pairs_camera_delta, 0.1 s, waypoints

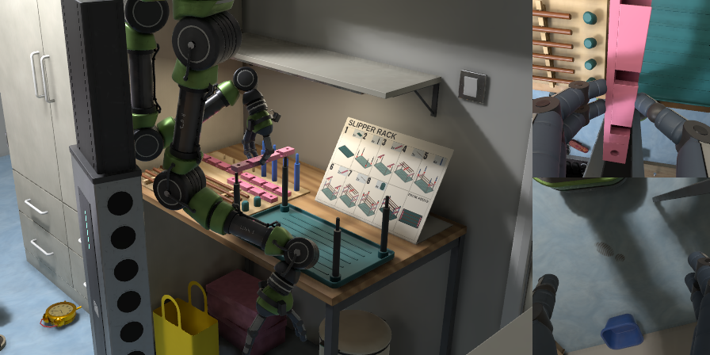R 20 395 1697, 0 92 39, 89 -18 42, 126, tips 0 -75 146, 12 74 147, -12 74 147. L -25 -59 2131, -6 89 46, 67 37 -64, 24, tips 0 21 144, 12 -21 146, -12 -21 146. Base. Camera 1007, 0 -92 -39

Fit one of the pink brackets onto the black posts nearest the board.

R: position x=+0 y=-1 z=+1 rotation rx=+0.3 ry=+0.0 rz=-0.2 index index_x=+0 index_y=+0 index_z=+0 middle middle_x=+0 middle_y=+0 middle_z=+0 | L: position x=-6 y=+27 z=+18 rotation rx=-0.2 ry=+0.4 rz=+0.1 grip=-15 thumb thumb_x=+0 thumb_y=-16 thumb_z=-6 index index_x=+0 index_y=+16 index_z=-6 middle middle_x=+0 middle_y=+14 middle_z=-4 | base forward=+0 left=+0 turn_left=+0.0
